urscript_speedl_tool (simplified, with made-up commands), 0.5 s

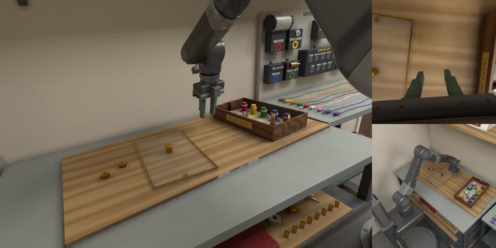R 57 272 760, -9 99 12, 80 0 59, 40. Base. Camera 381, -3 38 93, 100 9 0

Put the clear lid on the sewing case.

speedl(in_tool([-0.003, -0.257, 0.012, -0.01, -0.21, -0.01]), a=5)
rq_move(163)
set_base([0.000, 0.000, 0.000])
